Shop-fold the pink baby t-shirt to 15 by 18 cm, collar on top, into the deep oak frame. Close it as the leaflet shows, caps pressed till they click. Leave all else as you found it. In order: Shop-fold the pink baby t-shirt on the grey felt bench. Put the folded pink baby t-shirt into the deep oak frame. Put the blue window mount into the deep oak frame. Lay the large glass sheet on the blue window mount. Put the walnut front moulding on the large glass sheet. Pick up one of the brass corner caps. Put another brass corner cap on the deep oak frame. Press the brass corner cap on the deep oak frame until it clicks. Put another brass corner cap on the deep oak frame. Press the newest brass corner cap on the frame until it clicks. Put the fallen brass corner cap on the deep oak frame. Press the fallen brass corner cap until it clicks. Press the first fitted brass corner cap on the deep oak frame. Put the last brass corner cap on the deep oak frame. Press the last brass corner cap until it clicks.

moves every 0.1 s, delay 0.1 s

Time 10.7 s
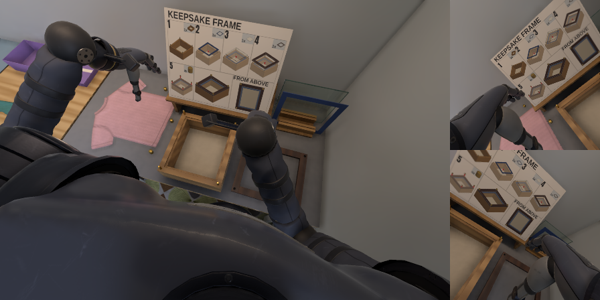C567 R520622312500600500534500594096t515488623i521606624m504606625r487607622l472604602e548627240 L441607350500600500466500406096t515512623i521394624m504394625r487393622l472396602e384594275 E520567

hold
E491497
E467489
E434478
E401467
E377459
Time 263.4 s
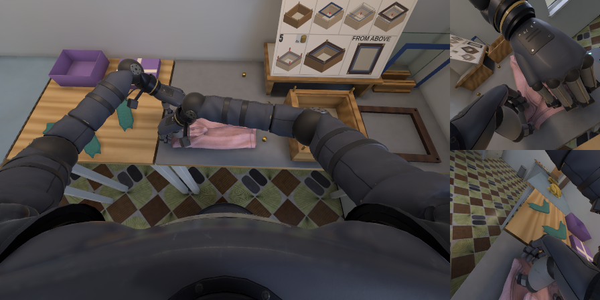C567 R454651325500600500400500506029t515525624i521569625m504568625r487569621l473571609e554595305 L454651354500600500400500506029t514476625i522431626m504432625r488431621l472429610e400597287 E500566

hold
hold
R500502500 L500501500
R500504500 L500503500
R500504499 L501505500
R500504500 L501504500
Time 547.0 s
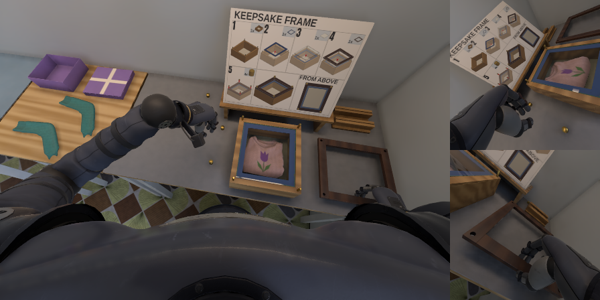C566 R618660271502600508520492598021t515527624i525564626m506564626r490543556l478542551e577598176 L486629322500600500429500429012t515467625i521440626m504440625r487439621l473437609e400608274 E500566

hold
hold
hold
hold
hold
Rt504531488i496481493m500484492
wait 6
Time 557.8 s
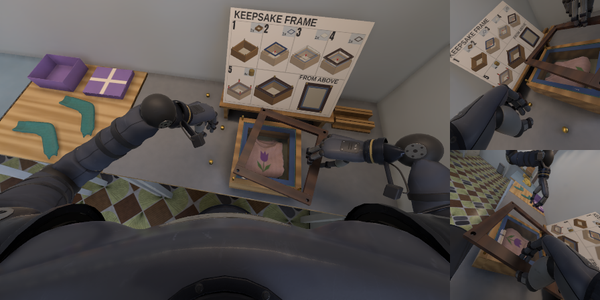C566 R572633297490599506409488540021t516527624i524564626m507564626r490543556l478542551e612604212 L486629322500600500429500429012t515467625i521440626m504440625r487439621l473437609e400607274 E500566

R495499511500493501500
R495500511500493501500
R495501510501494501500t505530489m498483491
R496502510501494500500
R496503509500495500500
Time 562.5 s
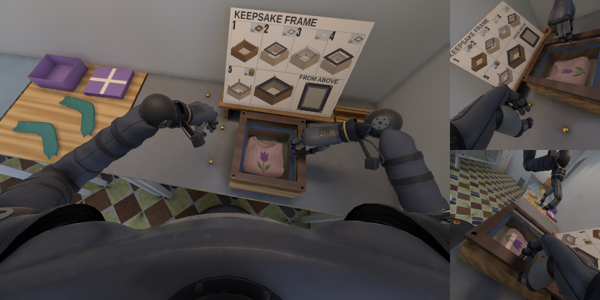C566 R566641309490600502402490517021t515527624i524564626m506564625r490543556l478542551e615606233 L486629322500600500429500429012t515467625i521440626m504440625r487439621l473437609e400607274 E500566

hold
hold
hold
hold
hold
hold
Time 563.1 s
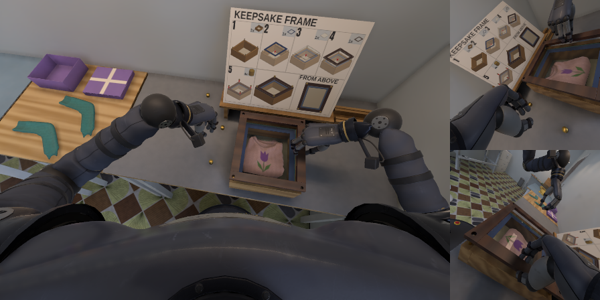C567 R566641309490600501402490517021t515527624i524564626m506564625r490543556l478542551e615606233 L486629322500600500429500429012t515467625i521440626m504440625r487439621l473437609e400607274 E500566

hold
R500499500501499501500
hold
R500500500
hold
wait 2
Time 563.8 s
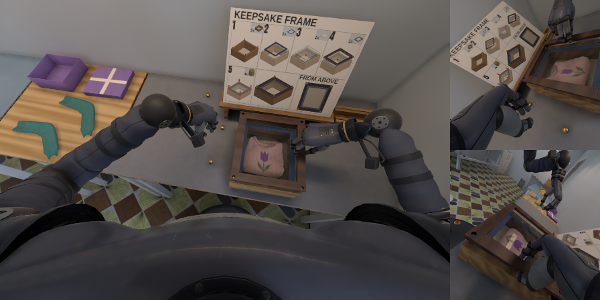C567 R566641309490599502402490516021t515527624i524564626m506564625r490543556l478542551e615606233 L486629322500600500429500429012t515467625i521440626m504440625r487439621l473437609e400607274 E500566

R500500499t502530489i497480492m500485493
hold
R500500500
R500501500
R500501500e496503500
R500501500
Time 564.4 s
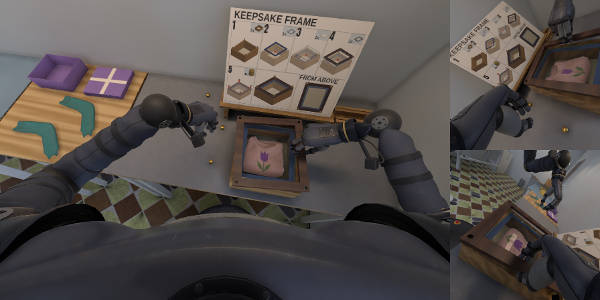C566 R566641309490599502402490516021t514527624i525563626m507564626r490543556l478542551e615606233 L486629322500600500429500429012t515467625i521440626m504440625r487439621l473437609e400607274 E500566

R500502500
R500503500
R500504500
Rt505530489
hold
R500504500499500500500
hold
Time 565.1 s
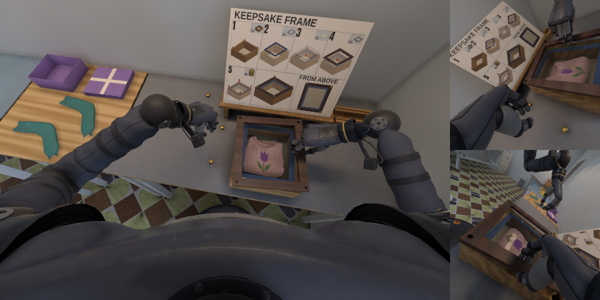C566 R566642309490599502402489516021t514527624i525563626m507564625r490543556l478542551e614607233 L486629322500600500429500429012t515467625i521440626m504440625r487439621l473437609e400608274 E500566

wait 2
R501503500t506530489
R501502500
R500500500
R500499499
R500498499
R500497500
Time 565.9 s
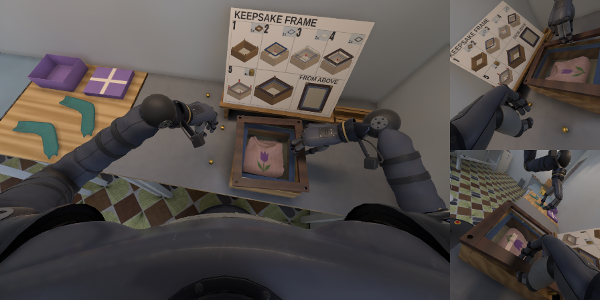C567 R566641309490599501402490516021t514527624i525563626m507564625r490543556l478542551e614607233 L486629322500600500429500429012t515467625i521440626m504440625r487439621l473437609e400607274 E500566

R500496500
hold
R500498500t506530489
hold
hold
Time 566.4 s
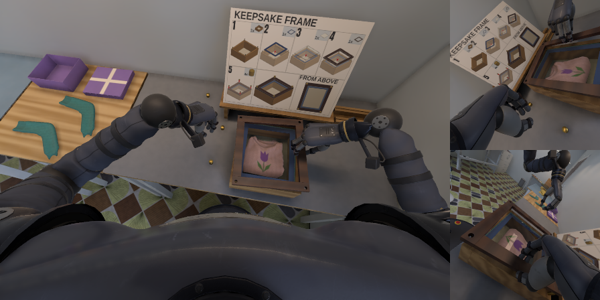C567 R566641309490600501402490516021t515527624i525563626m507564625r490543556l478542551e615607233 L486629322500600500429500429012t515467625i521440626m504440625r487439621l473437609e400607274 E500566

hold
hold
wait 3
R500498500
R500497500
R500497500t507530489i495480492m499484492
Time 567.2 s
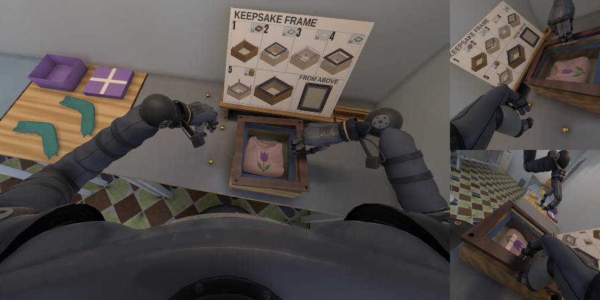C566 R566640309490600501402490516021t515527624i525563626m507564625r490543556l478542551e615607233 L486629322500600500429500429012t515467625i521440626m504440625r487439621l473437609e400608274 E500566

R500497500
R500497500
R500497500i499481493
hold
Rt500530489m498487494
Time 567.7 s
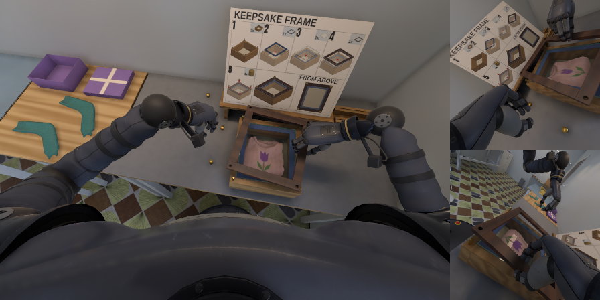C567 R566639309490600501402490516021t521527624i522564626m507562624r490543556l478542551e615606233 L486629322500600500429500429012t515467625i521440626m504440625r487439621l473437609e400608274 E500566

Rt497531488m499489495
hold
Rt496531489
hold
Rt496531489m498490496
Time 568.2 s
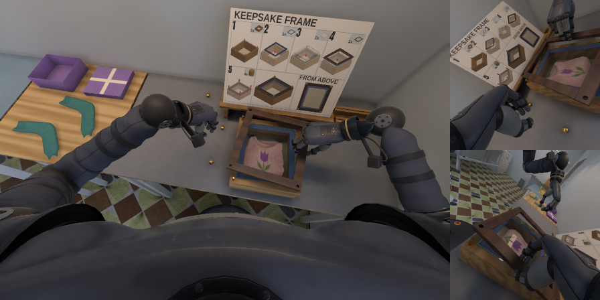C566 R566639309490599501402490516021t521526624i523564626m508561624r490543556l478542551e615606233 L486629322500600500429500429012t515467625i521440626m504440625r487439621l473437609e400608274 E500566

hold
Rt498530488i499487495m498488495
R499500500500499500500
hold
hold
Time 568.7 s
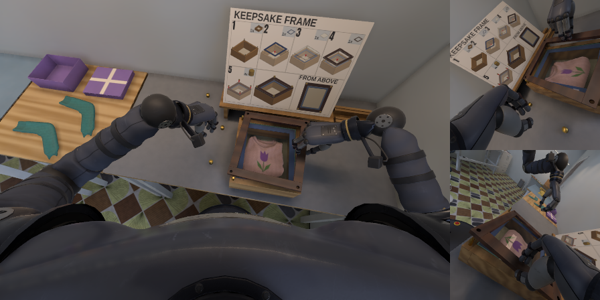C566 R566639309489599502402489516017t518528624i522559625m506561625r490543556l478542551e615606233 L486629322500600500429500429012t515467625i521440626m504440625r487439621l473437609e400607274 E500566

hold
R499501500t497530488
R499502500
R499502500
R499502500
R499503500
Rt496530488i499487495
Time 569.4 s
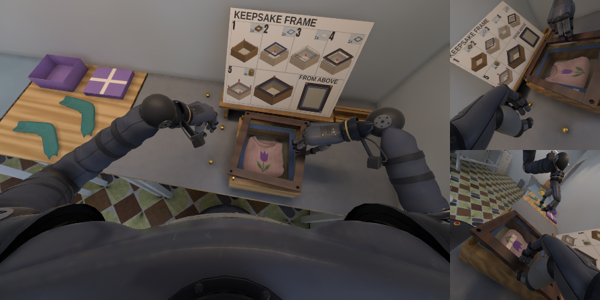C566 R566640309489599502402489516018t518528624i522560625m506561625r490543556l478542551e615606233 L486629322500600500429500429012t515467625i521440626m504440625r487439621l473437609e400608274 E500566

R499503500
R499504501
hold
Rt495530488m500489495
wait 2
Lt499502500i500498500
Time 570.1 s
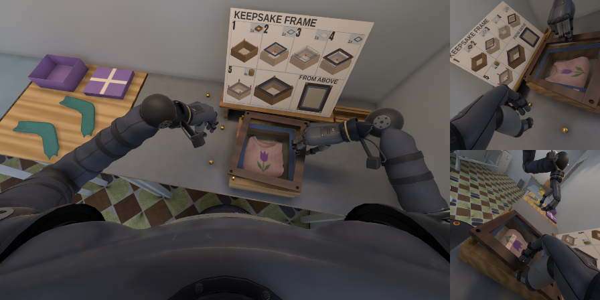C566 R566640309489599502402489516018t517527624i523560625m507561624r490543556l478542551e615607233 L486629322500600500429500429012t515467625i521440626m504440625r487439621l473437609e400608274 E500566

Lt499511502i501486503m500492502r501504497l500501500
Lt500524502i501476503m500481503r502517484l503511494
Rt494530488m499490495 Lt500536500i502465500m501468502r502521466l506521479
Lt501531498i502470497m502467500r502515455l507523461
Lt500521497i502479496r501504463l503511462
Lt500512497m502485497l500502476
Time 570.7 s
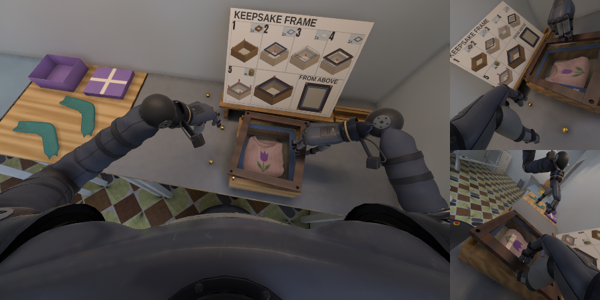C566 R566640309489599502402489516018t517527624i523560625m507561624r490543556l478542551e615607233 L486629322500600500429500429079t515501626i523404627m505409628r490462587l479459587e400608274 E500566

Lr500500495l499497490
Rt493530488m499490496 Lm500495498r500500498l500500495
L501500501500502500500t500489501i500510501m500506499r500499498
L503500501500504500500i500515501m500511500r500499498
L506501501500506500500t500487501i500513500m500512500l500500499
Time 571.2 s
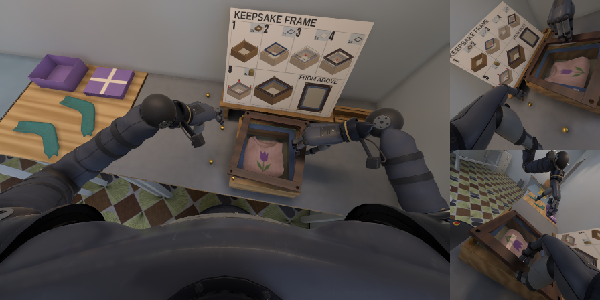C566 R566640309489599502402489516018t516527624i523560625m506561624r490543556l478542551e615607233 L486629322500600500429500430096t515510624i524397625m506396625r490460567l479461561e400607274 E500566

L509501501500509500500t500489500i500511500m500512500
L512502502500512499500t500488500i500512500m500512500
L513502502500513499500t500488500i500512500m500512500
L514501502500514499500t500489500i500510500m500512500
L514501502500514499500t500497500m500505500
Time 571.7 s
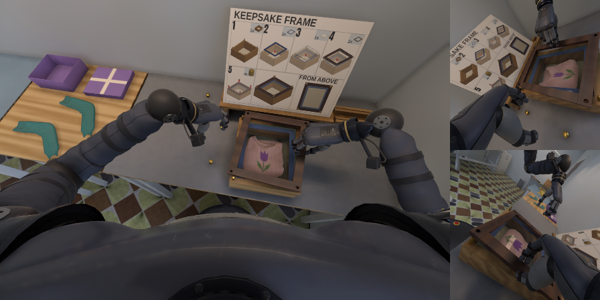C566 R566640309489599502402489516018t516527624i522560625m506561624r490543556l478542551e615607233 L492630323501600501417501444057t515489625i524420625m506416625r490460566l479461560e402607278 E500566

Rt493530488i499488496 L514502502500514499500t500498500m500505500
L513503502500514499500t500498500m500503500
L513504502500514499500i500502500m500502500
L513505501500514499500t500492499i499504499m500504499r500500498l500500498
L513505501500514499500t500498500i500499500m500501500r499500500l501500500
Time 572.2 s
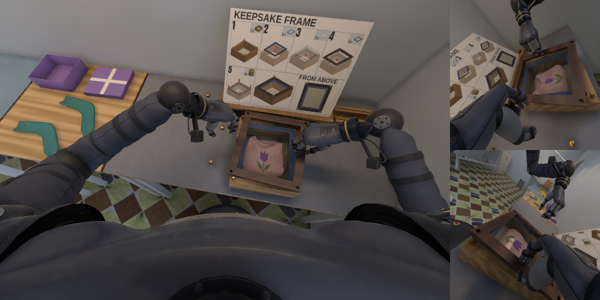C566 R566640309489599502402489516018t515528624i523560625m506561625r490543556l478542551e615607233 L499631323502600500405502468043t515483625i524425626m506424625r490460566l479461560e406605284 E500566

L513504502500514499500i500498500r500500501
L513503502500514499500l500500501
L513503502500514499500m500499500
L513504501500514499500t500501500
L513505501500514499500
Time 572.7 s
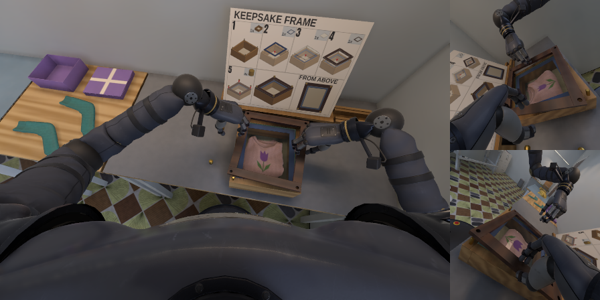C566 R566640309489599502402489516018t515528624i523560625m506561625r490543556l478542551e615607233 L507633324503600500400503494041t515481625i524425625m506425625r490460566l479461560e413604290 E500566

L512507502500514499500
L511509501500514499500
L509509500500513500500
L508507500500511500500
L506506501500508499500
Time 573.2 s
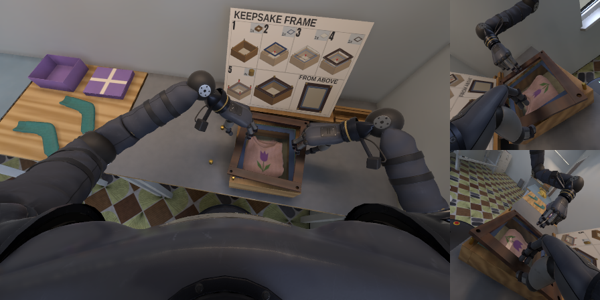C566 R566640309489599502402489516018t515528624i523560625m506561625r490543556l478542551e615607233 L513637324504600499402504520042t515482625i524425625m506425625r490460566l479461560e420603295 E500566

L504504501500505499500
L502502501500503500500
hold
hold
hold
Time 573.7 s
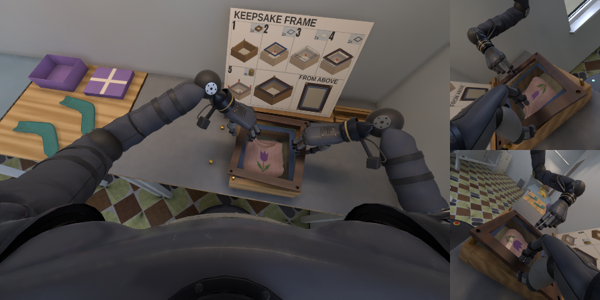C566 R566640309489599502402489516018t515528624i523560625m506561625r490543556l478542551e615607233 L515638324505600499404505529042t515482625i524425625m506425625r490460566l479461560e423603296 E500566

hold
L499501501
hold
L499501502
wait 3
L499502500t500497500i500501500m500501500
L499504500t500492499i500503500m500503500r500500498l500500498
L499507501499500499500t500497500i500501500m500501500r500500499l501500500
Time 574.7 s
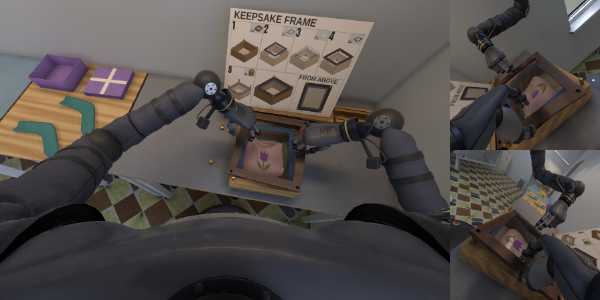C566 R566640309489599502402489516018t515528624i523560625m506561625r490543556l478542551e615607233 L515639324505600499404505529040t515480625i524425625m506425625r490460566l479461560e423603296 E500566

L500509501t500501500i500501500m500501500
L500511500r500500501l500500501
L500512500500500499500
L499512501
L499511501500500499500
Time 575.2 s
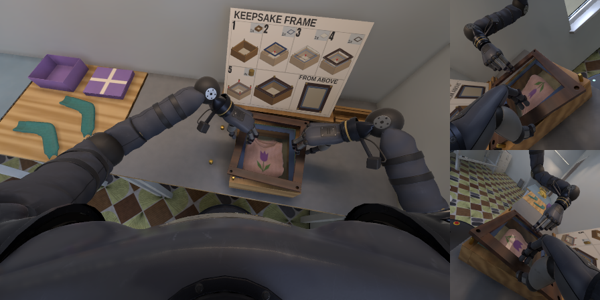C566 R566640309489599502402489516018t514528624i523560625m506561625r490543556l478542551e615607233 L515644324506600498404506528038t515480624i524427625m506427625r490460566l479461560e423605294 E500566

L500510501500500498500
L500508501
L499506501
L499504501499500500500
hold
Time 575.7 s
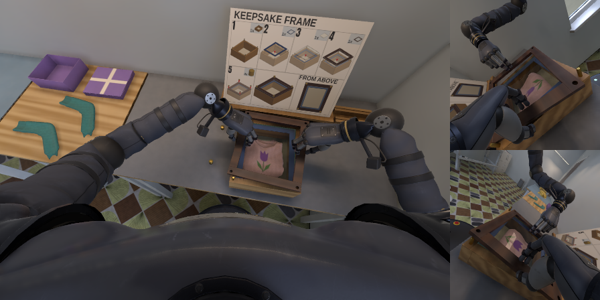C566 R566640309489599502402489516018t514528624i523560625m506561625r490543556l478542551e615607233 L515649324508600498404508528038t515480624i524427625m506427625r490460566l478461560e423607292 E500566

hold
Lt500495500i500504500m500504500
Lt500488500i500512500m500512500
Lt500488500i500512500
L500501500t500501500i500512500m500512500
Lt500496498i499501499m500501499
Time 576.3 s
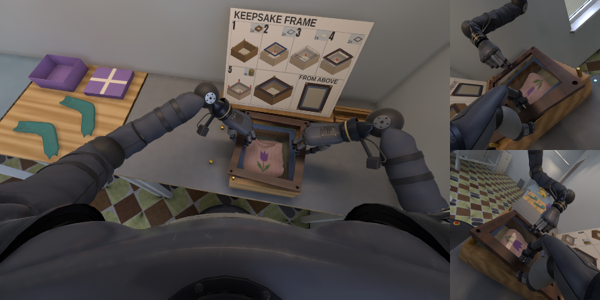C566 R566640309489599502402489516018t514528624i523560625m506561625r490543556l478542551e615607233 L515648324508600497404508528026t515475625i524434626m506434626r490460566l478461560e424607292 E500566

Rt494531487m500490496 Lt501490497i499503498m500502498r500499498l501500498
Lt501487497m500501497r500500497l501500497
Lt501486497i499507498m499507497
Lt501486498i499509498r500500497l500500497
Lt501486497m499509497r500500497
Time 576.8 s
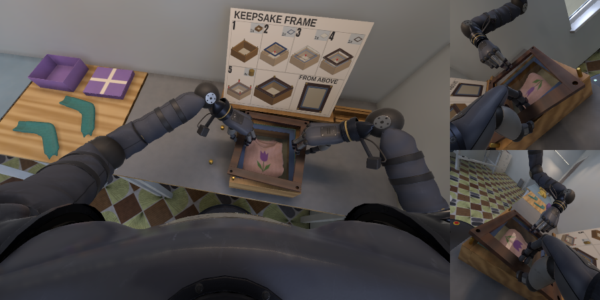C566 R566640309489599502402489516018t514528624i523560625m507561625r490543556l478542551e615607233 L515648324508600498404508528024t515473624i524434626m506434625r490460563l479461557e424607292 E500566

Lt501485496i499510497l500499498
Lt502483496m500509497r500499498l500499498
hold
L499502501t502481495i498511497m500510497r499499498l500499498
Lt502480494m500510496
Rt496530487i499488495 Lt502479494i498512497m500511496r500499498
Lt502478493i498513496r500499498l500499499
R498504500499499499500t498523492i499491497m499492497 Lt502477493m499512495
R498503500t498508498i500497499m500497499
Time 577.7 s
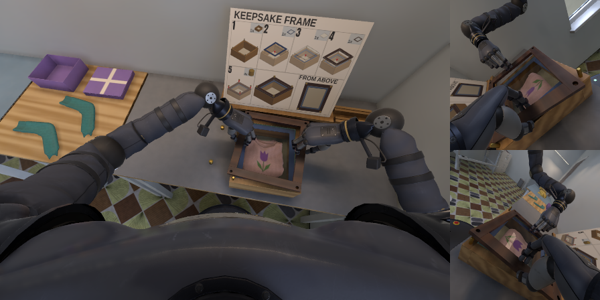C566 R566640309489599502402489517018t514528624i523560625m507562625r490543556l478542551e614607233 L515648324508600498404508528022t515472624i524435626m507435625r490458558l478459553e424607293 E500566

R498502500t500499500i500501500m500501500
Rt500498500i500503500m500503500 Lt502476492i498514495r500499499l500500499
R498501501t499498500i500504501m500505501
Rt499497500i500506501m500505501
Rt500491499i500515500m500511500r500498504l500499504
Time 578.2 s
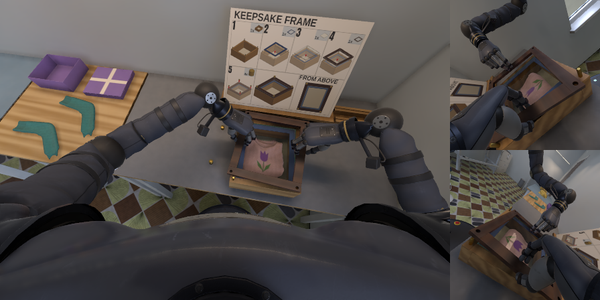C566 R566640309490599501402490516024t514524624i523562625m507564625r490543556l478542551e615607234 L515648324508600497404508528022t515472624i524436626m506435625r490457556l478458551e424607292 E500566

Rt501491500r500499503l500499503
Rt501495500i501508500r500498507l501498506
R501500500500500499500t501501500r500499504l500499503
R501500500500501498500t500503500r500500504l500500503
R500500500500503497500r500500502l500500502
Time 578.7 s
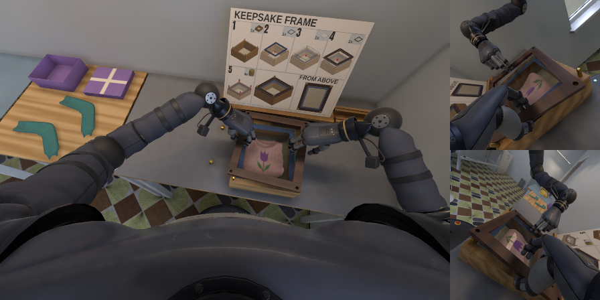C566 R566640309490600501402490516044t515516624i524576626m507575625r490541562l479540556e615607234 L515648324508600497404508528022t515472624i524435626m506435625r490457556l478458551e424607292 E500566

R499500499499503497500r500500502
R500500499499504496500r500500502
R500500500499504496500r500500502l501500501
R500502501499504496500r500499501
R500502501499504496500r500499501
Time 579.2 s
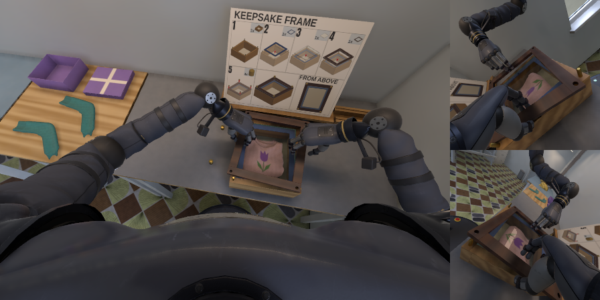C566 R566640309497600500403497522042t515518624i524575626m507575625r490541565l478540558e615606233 L515648324508600497404508528022t515472624i524436626m506435625r490457556l478458551e424607292 E500566

R500503500500504496500
R499504500500503497500
R499504500499502498500
hold
R500501501
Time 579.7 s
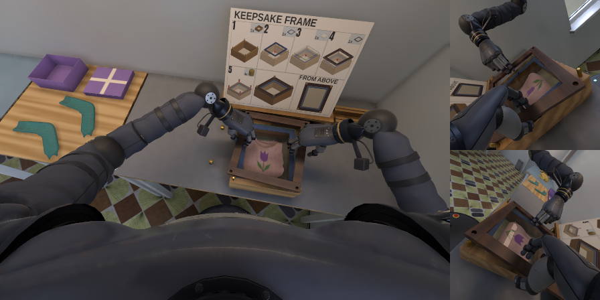C566 R566642309503600499404503528042t515518624i524575626m507575625r490540566l479540559e615606233 L515648324508600497404508528022t515472624i524436626m506435625r490457556l478458551e424607292 E500566

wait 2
R500500500
hold
R500501500500501499500
hold
R499501500500500499500
R499501501
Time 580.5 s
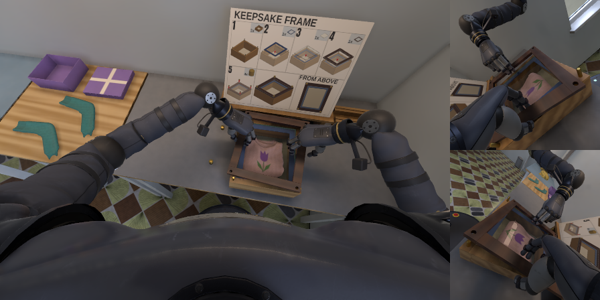C566 R566642309504600499404504529042t515518624i524575626m507575625r490540566l479540559e615606233 L515648324508600497404508528022t515472624i524436626m506435625r490457556l478458551e424607292 E500566

R499501501
hold
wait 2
Rt500508500i500491499m500492500
Rt500512500i500487499m500489500
Rt500511500i500487500m500489500
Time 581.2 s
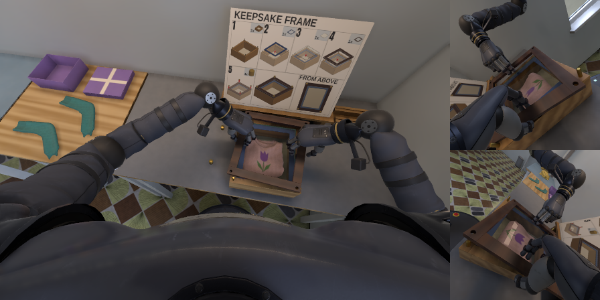C566 R566643309505600499404505529034t515522624i524571625m507571625r490540566l479540559e615606233 L515648324508600497404508528022t515472624i524436626m506435625r490457556l478458551e424607292 E500566

Rt500510500i500489500m500488500
Rt501504498i499500499m499500499r500500499
R500501500499500499500t502513496i498497497m499497497r500500497l500500498
Rt502522492i498493496m499494495
R500500500500500500500i499491497m500492496r500500497l500500497
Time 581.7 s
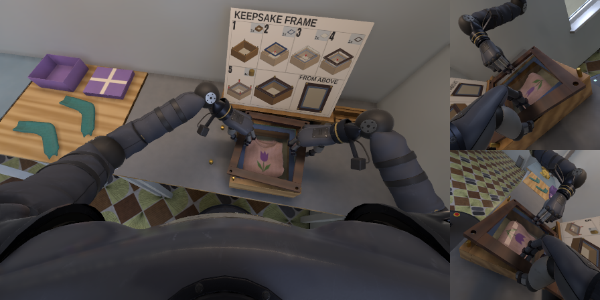C566 R566643309505600498404506529023t515527624i523565625m506565625r490540564l479540558e615606234 L515648324508600497404508528022t515472624i524436626m506435625r490457556l478458551e424607292 E500566

Rt502521494i499489498m500490497r500500497
Ri499489497r500500497l501501498
Rr500500497l501501498
Rr500500497l500501498
hold
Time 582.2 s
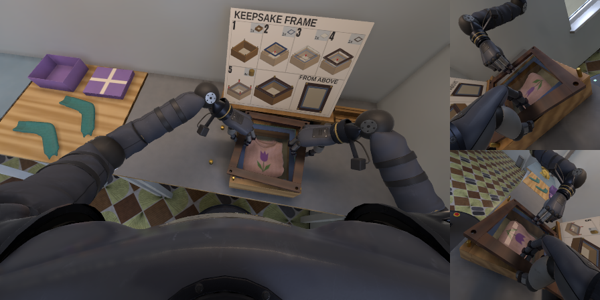C566 R566643309505600498404505529022t515527624i524564625m507565625r490540560l479541554e615606234 L515648324508600497404508528022t515472624i524436626m506435625r490457556l478458551e424607292 E500566

Rt502521493r500501497l500500498
hold
Rl500501498
hold
Rr499501499
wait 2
R500499501500500501500r500502499 L500501500
L500499500501500501500
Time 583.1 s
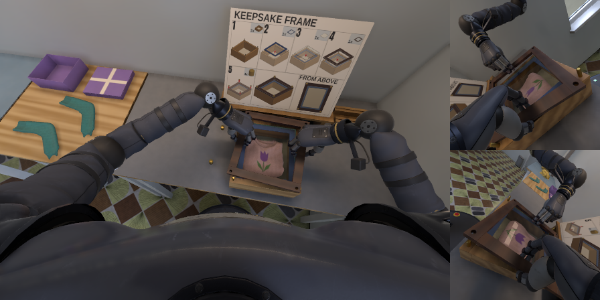C566 R566643309505600498404505529022t515527624i524564625m507565625r490542556l478542551e615606234 L515648324508600497404508528022t515472624i524436626m506435625r490457556l478458551e424607292 E500566

R501499500501500502500 L500497500501500502500
R501499500501500502500 L500495500500500502500
R501498499501500502500 L501494500501500502500
R501498499501500502500 L501494500501500502500
R500499499501499502500 L500494499501500502500t501476492i498513496
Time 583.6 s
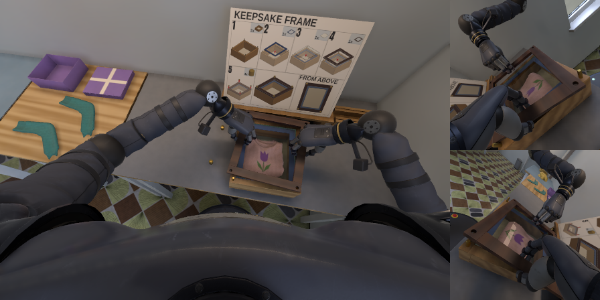C567 R566642309502600500404502529022t515528624i524565625m507565625r490543555l478542551e615606232 L515647323505600499404505528022t515472624i524436626m506435625r490457556l478458551e424606293 E500566

R500499500500499502500 L500495498500499502500
R500499501500499502500 L500496498500499502500
R500499501 L499497498500499501500
R500499501500498501500 L499498497500498501500
R500499501500498501500 L499498497500498501500
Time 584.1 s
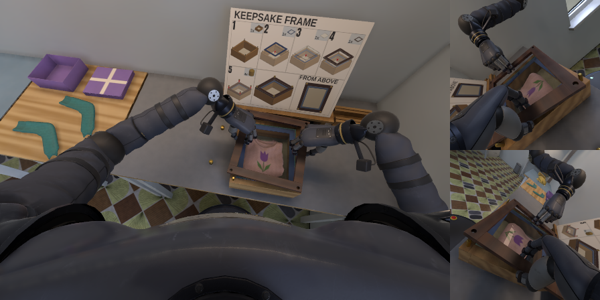C567 R567642309499600500404499528022t515527624i524565625m507565625r490543555l478542551e615606231 L515644323502600499404502527022t514472624i524436626m506435625r490457556l478458551e424605294 E500566

R500499501501498501500 L498498496500498501500
R499499501501498501500 L498498497
R499499501500498501500 L498497497501499501500
R499498501500499501500 L499496498501499502500
R500499500501499501500 L499496497
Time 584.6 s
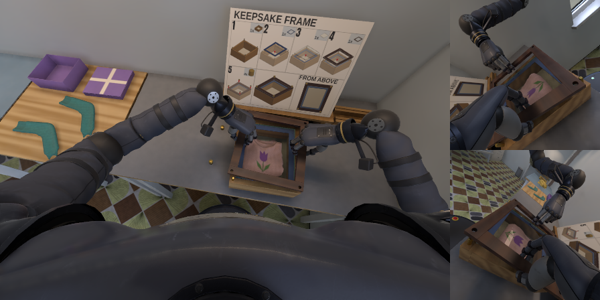C566 R567642309497600501403497524022t516527624i524564625m507564625r490543555l478542551e615606233 L515643322500600500403500524022t513472624i523436626m506435625r490457556l478458551e423605294 E500566

R500499500501498501500 L499497497500498501500
R499499501500498501500 L498498496
R498499502500497500500 L497499496500498500500
R498500502500497500500t500521494 L497500496500497500500t504476492
R499500501500497500500 L497500496500497500500
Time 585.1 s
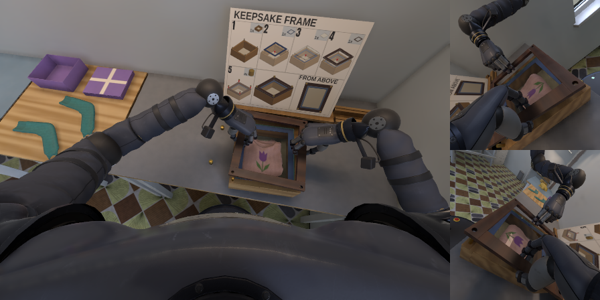C566 R566641310495600501402495520022t516527624i524564625m507564625r490543555l478542551e615606233 L514642320498600500402498521022t513472624i523436626m506435625r490457556l478458551e422605294 E500566

R499499501500497500500 L498500495500498500500
R499499501 L498500496500498500500
R500500501500498500500 L499500497500498500500
R500500500 L499500498500498500500
hold
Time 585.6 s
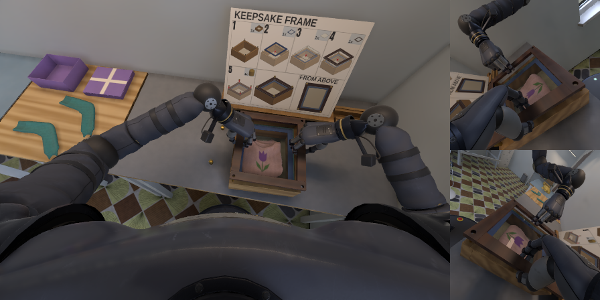C566 R566642310495600501401495516022t515527624i524564625m507565625r490543555l478542551e615606236 L514642318498600500401498516022t515472624i524436626m506435625r490457556l478458551e421606292 E500566

R499499500500499500500
hold
R500500500
R500500499
hold
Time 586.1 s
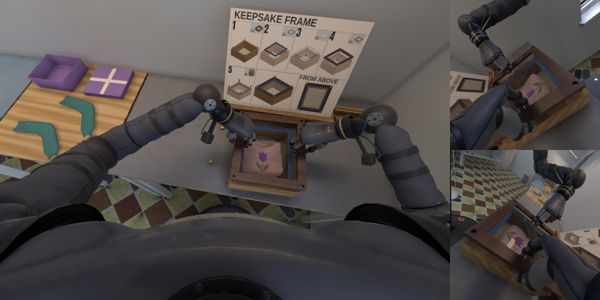C567 R566642310496600501401496515022t515527624i524565625m507565625r490543555l478542551e615606236 L513642318498600500401498515022t515472624i524436626m506435625r490457556l478458551e420606291 E500566

hold
L500499499
hold
L500499499
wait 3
R499500500
L499500499500499500500
R498501500500499501500
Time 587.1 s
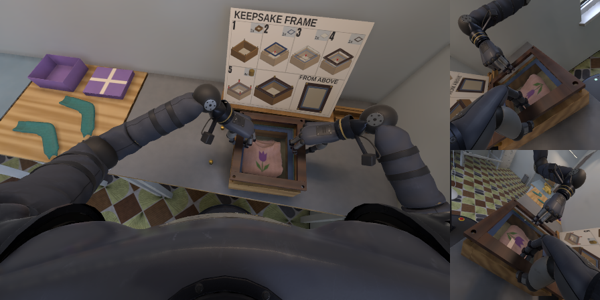C566 R566642310496600500401496515022t515527624i524564625m507564625r490543555l478542551e615606236 L513642318498600500401498515022t515472624i524436626m506435625r490457556l478458551e420606292 E500566

R498501500 L498500498500499501500
R498500501 L498500498
R498500501501499500500 L498500499
hold
R499500500 L499500499501499500500
